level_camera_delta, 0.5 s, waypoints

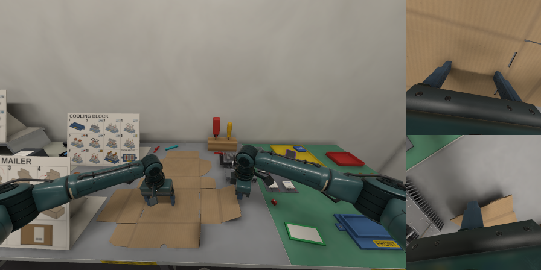R 151 496 356, 2 100 0, -23 1 -97, 0. L -176 531 351, 0 100 1, -100 0 1, 90. Base. Camera 546, 0 50 87, 100 0 0

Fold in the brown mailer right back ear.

R447467502500499502500 L500514500500501500499 B500500500
